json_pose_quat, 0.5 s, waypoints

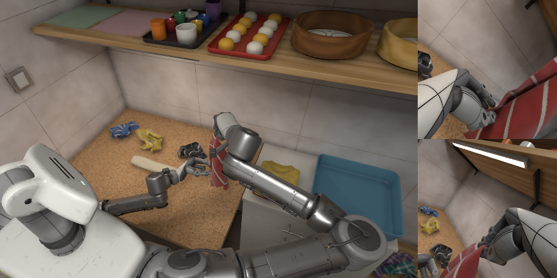R 588 -102 1182, 36 31 -88, 67 56 48, 0, tips 17 40 135, 26 50 134, 4 48 134, -11 47 60. L 582 -63 966, 21 -97 -12, -98 -21 0, 8, tips 16 -36 134, 26 -58 135, 7 -62 135, -11 -43 72. Base. Camera -28 -374 1806, 64 33 -69, 41 -91 -5
{"right": {"position": [0.588, -0.102, 1.182], "rotation": [0.103, 0.410, 0.878, 0.224], "gripper": 0.000, "thumb": [0.017, 0.040, 0.135], "index": [0.026, 0.050, 0.134], "middle": [0.004, 0.048, 0.134], "ring": [-0.011, 0.047, 0.060]}, "left": {"position": [0.582, -0.063, 0.966], "rotation": [0.417, 0.583, -0.469, 0.516], "gripper": 0.008, "thumb": [0.016, -0.036, 0.134], "index": [0.026, -0.058, 0.135], "middle": [0.007, -0.062, 0.135], "ring": [-0.011, -0.043, 0.072]}, "base": [0.000, 0.000, 0.000]}

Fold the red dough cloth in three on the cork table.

{"right": {"thumb": [0.019, 0.060, 0.127], "index": [0.023, 0.043, 0.131], "middle": [0.005, 0.042, 0.131], "ring": [-0.011, 0.046, 0.060]}, "left": {"gripper": 0.000, "thumb": [0.018, -0.042, 0.134], "index": [0.026, -0.051, 0.135], "middle": [0.007, -0.053, 0.135]}}
